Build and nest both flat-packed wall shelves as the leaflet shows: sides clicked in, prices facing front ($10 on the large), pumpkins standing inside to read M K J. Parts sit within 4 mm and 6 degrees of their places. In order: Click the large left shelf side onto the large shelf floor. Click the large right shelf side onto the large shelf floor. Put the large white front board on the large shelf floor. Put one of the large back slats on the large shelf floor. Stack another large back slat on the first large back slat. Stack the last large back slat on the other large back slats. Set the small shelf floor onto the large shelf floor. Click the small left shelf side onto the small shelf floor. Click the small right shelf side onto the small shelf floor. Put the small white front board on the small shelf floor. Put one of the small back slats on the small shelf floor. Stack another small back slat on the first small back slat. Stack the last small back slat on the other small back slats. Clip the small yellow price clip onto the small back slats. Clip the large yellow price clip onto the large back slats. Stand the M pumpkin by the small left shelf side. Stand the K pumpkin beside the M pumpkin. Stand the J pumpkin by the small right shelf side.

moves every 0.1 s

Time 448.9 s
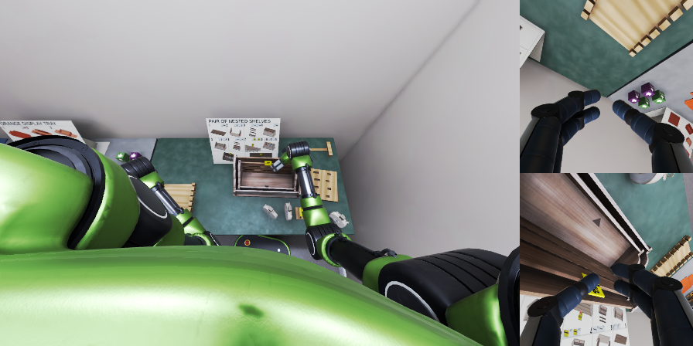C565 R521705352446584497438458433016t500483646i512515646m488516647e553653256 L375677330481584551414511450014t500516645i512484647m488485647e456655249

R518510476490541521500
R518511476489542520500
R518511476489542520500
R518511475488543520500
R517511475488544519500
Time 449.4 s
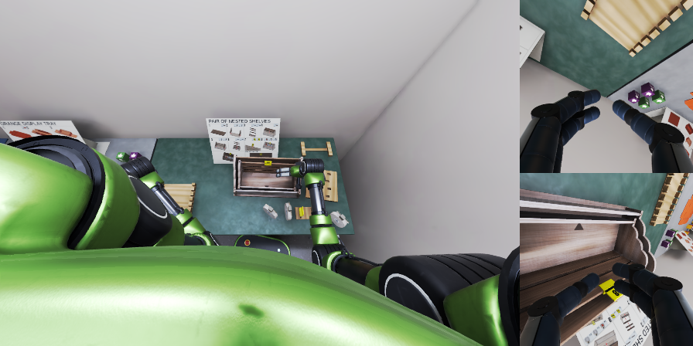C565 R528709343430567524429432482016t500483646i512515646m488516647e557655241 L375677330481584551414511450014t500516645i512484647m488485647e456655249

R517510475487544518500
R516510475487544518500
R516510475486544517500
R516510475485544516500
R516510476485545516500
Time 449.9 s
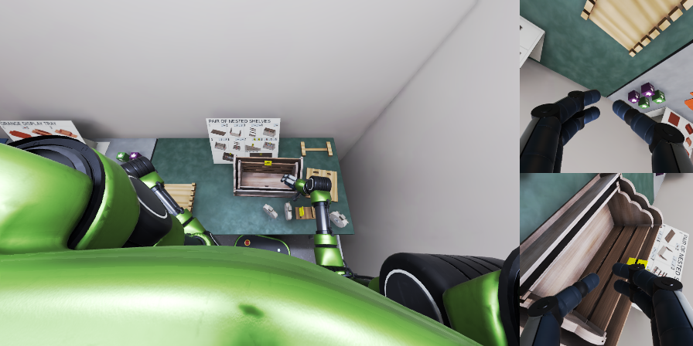C565 R535713335439558554454418535016t500483646i512515646m488516647e556655225 L375677330481584551414511450014t500516645i512484647m488485647e456655250

R516509476484545515500
R515510476483545515500
R515509476482544514500
R515509476482544514500
R515509476481543513500
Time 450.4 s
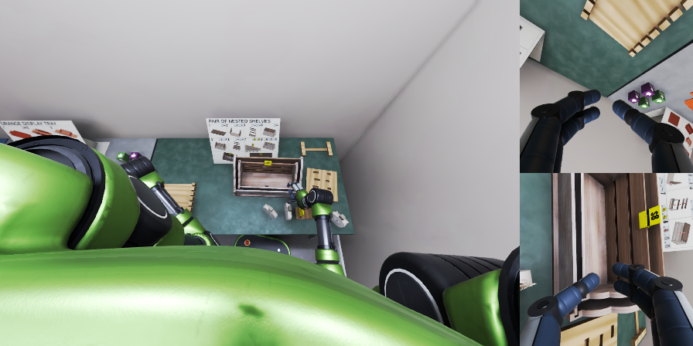C565 R541717326467563570503426568016t500483646i512515646m488516647e556654214 L375677330481584551414511450014t500516645i512484647m488485647e456655250

R515509477480543513500
R515509478479543512500
R515508479479543511500
R515508479478542511500
R515509479478541511500
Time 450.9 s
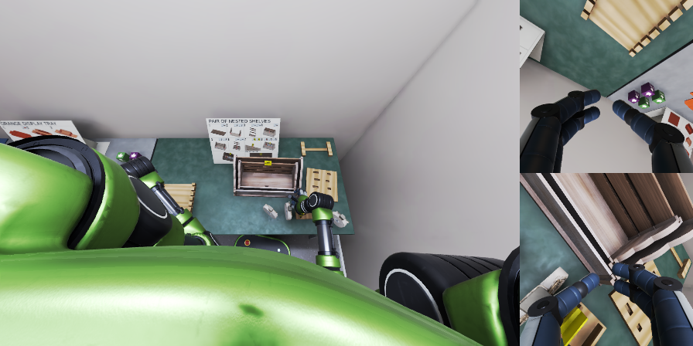C565 R548721317496579561556451567016t500483646i512515646m488516646e555653210 L375677330481584551414511450014t500516645i512484647m488485647e456655250

R516509480477540511500
R516509480476539510500
R516508480475539510500
R516508481475538509500
R516508482476536509500
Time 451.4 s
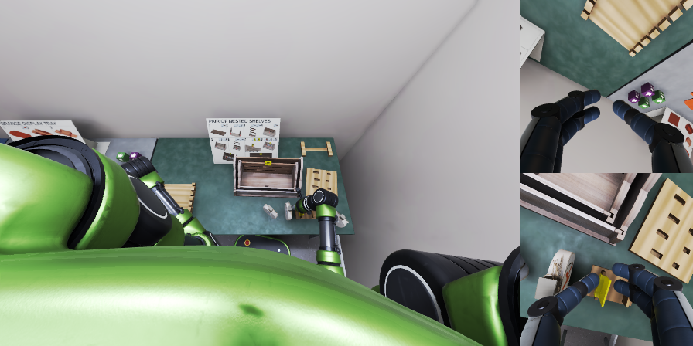C565 R555725309509595530591480537016t500483646i512515646m488516647e554654214 L375677330481584551414511450014t500516645i512484647m488485647e456655250

R515508483477533508500
R512506486481527507500
R509505488484521506500
R506502493490513504500
hold
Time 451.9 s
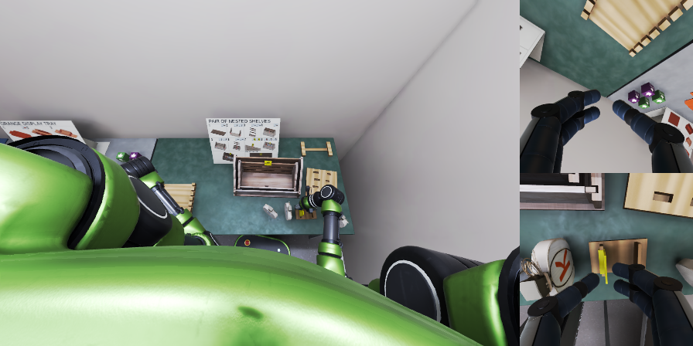C565 R559728303505600502600495505016t500483646i512515646m488516647e553655221 L375677330481584551414511450014t500516645i512484647m488485647e455655250

hold
hold
R500500499
hold
R500504499
R500512499500501499500
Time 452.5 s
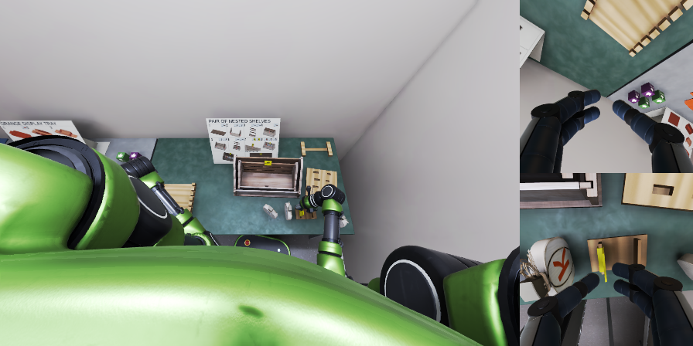C565 R560729303505600500600495503016t500483646i512515646m488516646e554655221 L375677330481584551414511450014t500516645i512484647m488485647e456655250

R500518499
R500520499
R500519499
R500518499
R500515499
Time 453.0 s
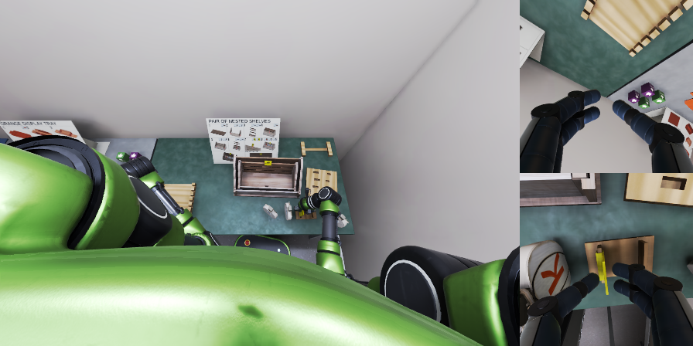C565 R559737303505600499600495502016t500483646i512515646m488516646e554655223 L375677330481584551414511450014t500516645i512484647m488485647e456655250

hold
hold
hold
Rt500505500i500496500m500495500
hold
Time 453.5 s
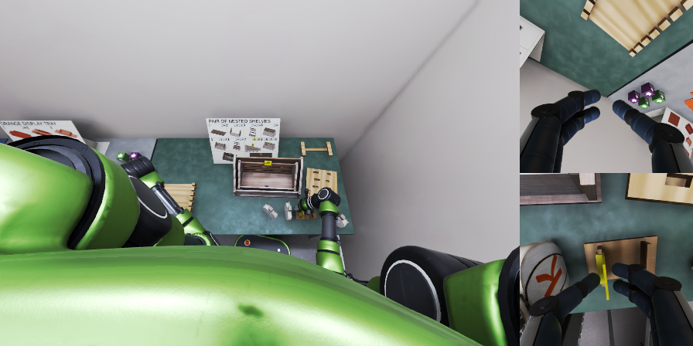C565 R559738303505600500600495502011t500485646i512514646m488514647e554655223 L375677330481584551414511450014t500516645i512484647m488485647e456655250

Rt500505500i500496500m500495500
Rt500505500i500496500m500495500
Rt500505500i500496500m500495500
Rt500505500i500496500m500495500
Rt500501500i500495500m500499500
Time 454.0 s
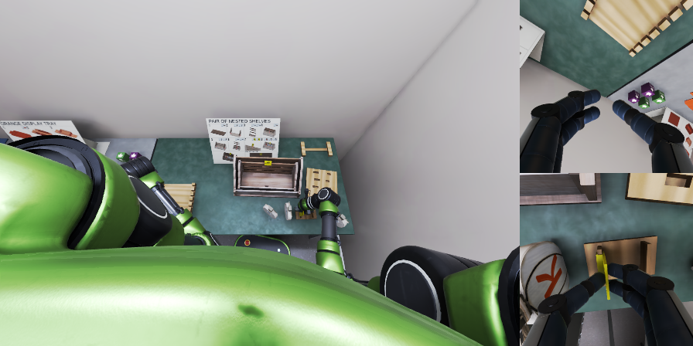C565 R559738303505600500600495502000t500491646i512509647m488508647e554655223 L375677330481584551414511450014t500516645i512484647m488485647e456655250

Rt500502499i500499500m500498499
Rt500507496i500497498m500495497
Rt500512494i500494496m500491496
Rt500514493i500491495m500489495
Ri500491496
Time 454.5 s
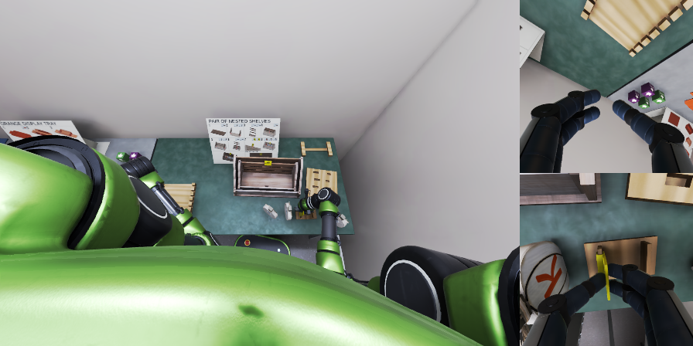C565 R559738302505600500600495502000t500493645i512508646m488508646e554655223 L375677330481584551414511450014t500516645i512484647m488485647e455655250

Rt500512495
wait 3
R501488499
R500475500501499500500
R498464501504495498500
R495461504508490496500
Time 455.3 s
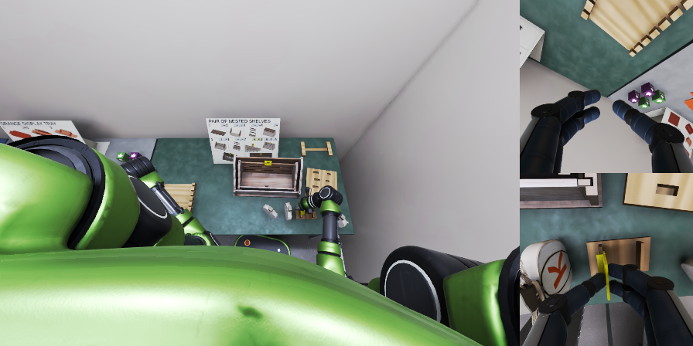C565 R559731303506600502600494504000t500493645i512508646m488508646e554655221 L375677330481584551414511450014t500516645i512484647m488485647e455655250

R492467507514483494500
R489476511519476492500
R486484513522471490500
R486487515523469489500
R486489515523467489500
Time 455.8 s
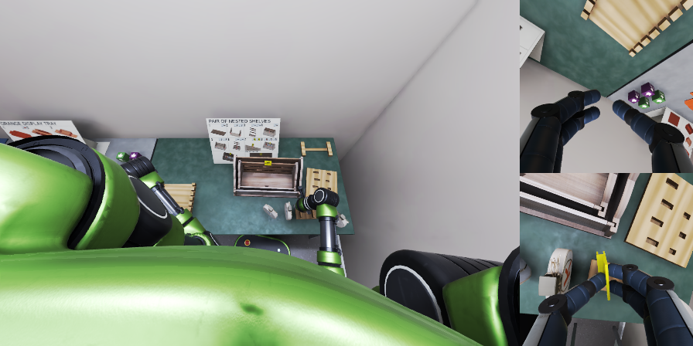C565 R555722309513594532591476534000t500493645i512508646m488508646e554653213 L375677330481584551414511450014t500516645i512484647m488485647e456655250

R486489515522467489500
R486489516522466488500
R486489516522466488500
R486489516521465487500
R486489516520464487500
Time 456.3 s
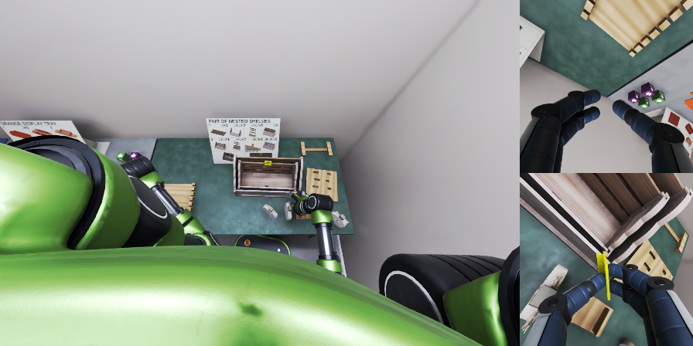C565 R549717316504578562561449560000t500493645i512508646m488508646e556652207 L375677330481584551414511450014t500516645i512484647m488485647e456655250

R487489516520464486500
R487489517519463486500
R487489518519463486500
R487489518518463485500
R487489518517463484500
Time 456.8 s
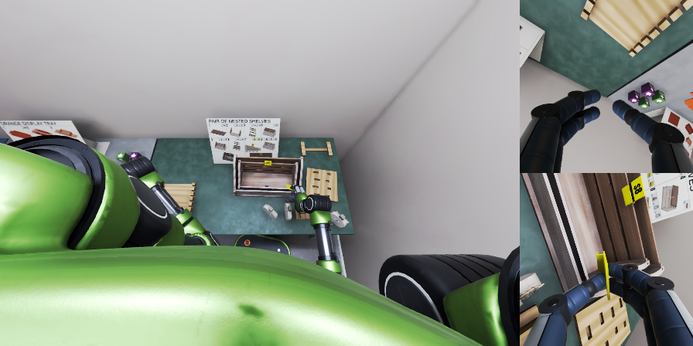C565 R543713324481560577515424563000t500493645i512508646m488508646e557652207 L375677330481584551414511450014t500516645i512484647m488485647e456655250

R487489518517463483500
R487489518516462483500
R487489519516462482500
R488488520515462481500
R487488519515463480500
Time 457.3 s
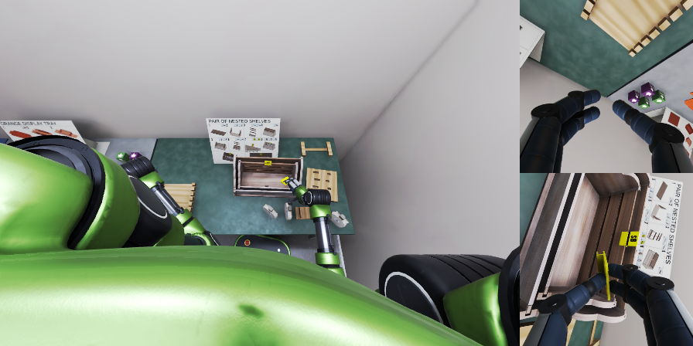C565 R537708332454552573467415540000t500493645i512508646m488508646e557653212 L375677330481584551414511450014t500516645i512484647m488485647e456655250

R487487520514463480500
R487488519513463479500
R487487520513463478500
R486487520513463478500
R486487520512463477500
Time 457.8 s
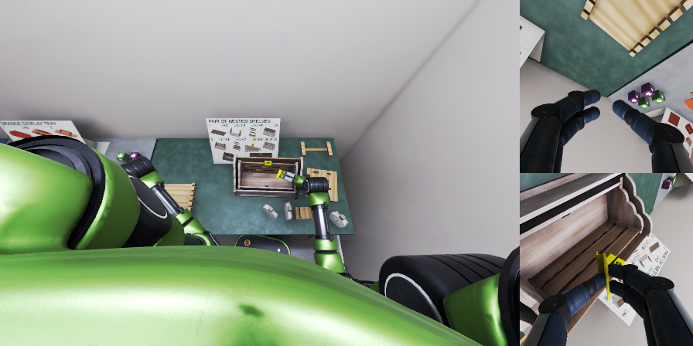C565 R531703340437556554432426497000t500493645i512508646m488508646e557655222 L375677330481584551414511450014t500516645i512484647m488485647e456655250

R486486520512463476500
R485486520511464475500
R485486520511465475500
R485486520511465474500
R485486520511466474500
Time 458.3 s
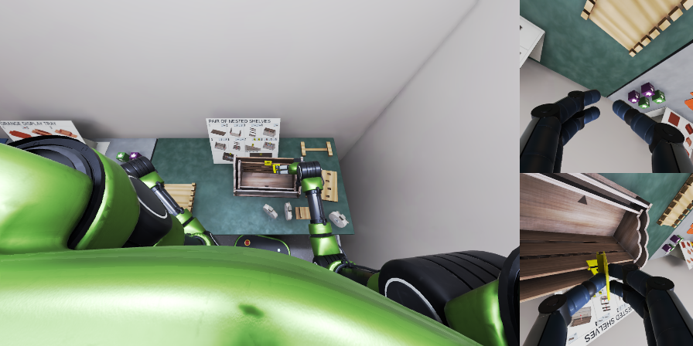C565 R525698348438572531425456451000t500493645i512508646m488508646e557655235 L375677330481584551414511450014t500516645i512484647m488485647e456655249

R485486519511466473500
R484486519510467472500
R484486519510468472500
R484486519510469471500
R484486518510470471500
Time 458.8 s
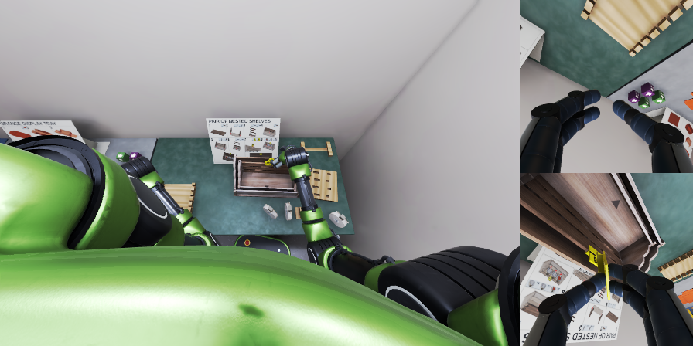C565 R519694356459590518446492417000t500493645i512508646m488508646e554654247 L375677330481584551414511450014t500516645i512484647m488485647e456655249

R484486518510471470500
R484487517510472470500
R484488517510472470500
R484494515510474472500
R486503513509478475500
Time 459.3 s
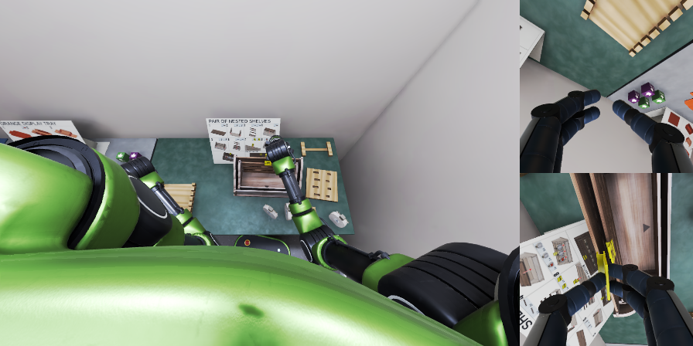C565 R513690363491597521484519403000t500493645i512508646m488508646e548653255 L375677330481584551414511450014t500516645i512484647m488485647e456655249

R491516509506485483500
R496525504
R499522501
R501513499501499499500
hold
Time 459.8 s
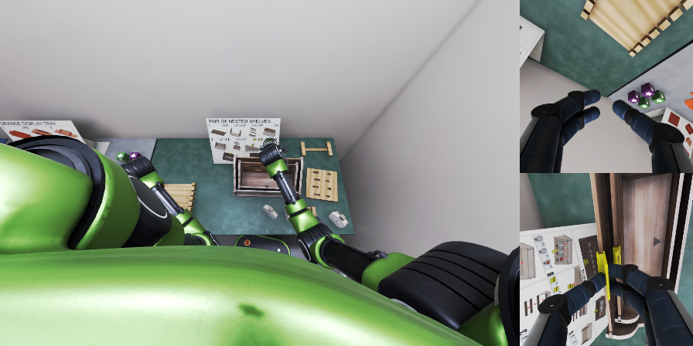C565 R512697365501597524496524403000t500493645i512508646m488508646e547652256 L375677330481584551414511450014t500516645i512484647m488485647e456655249

hold
hold
R500505500499499500500
R501509501499497500500
R501511502498497500500
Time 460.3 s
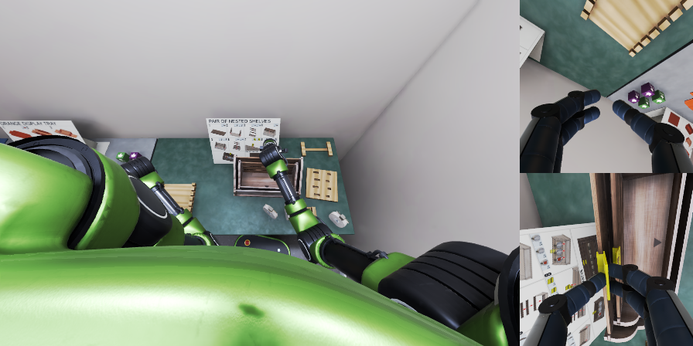C565 R512699365500597523498523403000t500493645i512508646m488508646e547652256 L375677330481584551414511450014t500516645i512484647m488485647e456655249

R501508502
R501504503497499500500
R501502504495500500500
R501501504492500500500
R501500505490500500500
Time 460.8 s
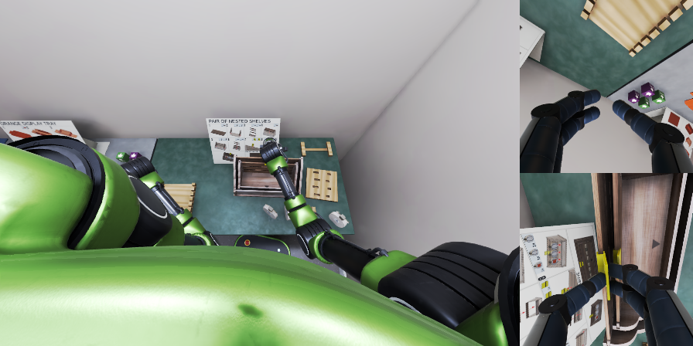C565 R512701367500599517499517401000t500493645i512508646m488508646e546651260 L375677330481584551414511450014t500516645i512484647m488485647e456655249

R501500505489500501500
R501501505488500501500
R501502505488500501500
R501502505488500500500
R501504504488500500500
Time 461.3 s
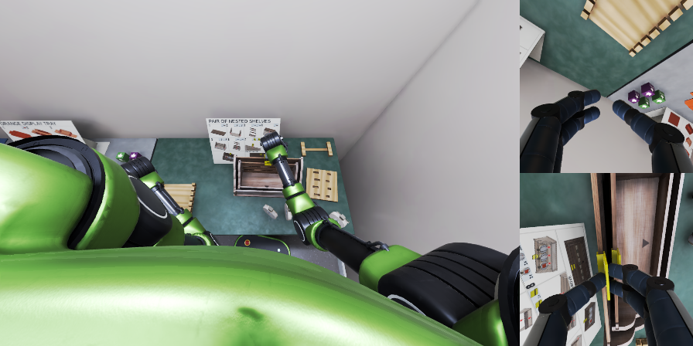C565 R512702369500600500499500400000t500493645i512508646m488508646e543647269 L375677330481584551414511450014t500516645i512484647m488485647e456655249

R501506504489500500500
R501505502
R501503500496500501500
R501501499
hold
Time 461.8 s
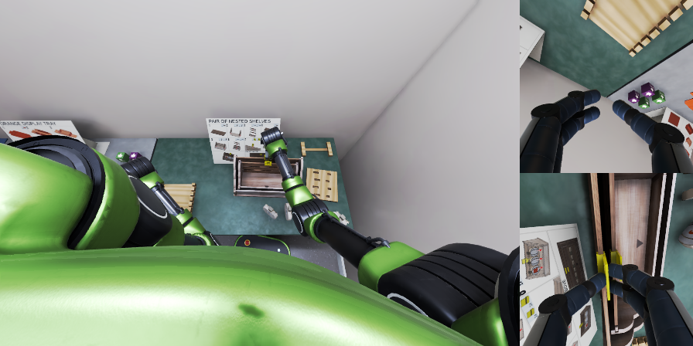C565 R512704370499600492499492400000t500493645i512508646m488508646e542644275 L375677330481584551414511450014t500516645i512484647m488485647e456655249

R500499499500500500500
hold
Rt500505498i500495498m500494498
Rt500501500i500499500m500499500
Rt500499500i500502500m500502500
Rt500497500i500503500m500503500
